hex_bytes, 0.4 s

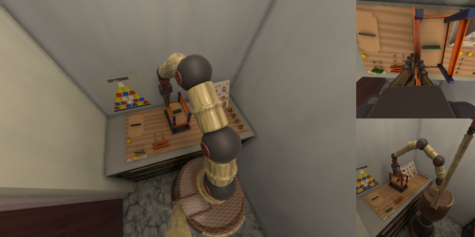R -85 748 612, 1 100 -6, 94 1 35, 2. Base. Camera 1053, 0 85 53, 100 0 0

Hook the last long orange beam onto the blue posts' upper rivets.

81C80A8928017FF81CFFF800800800
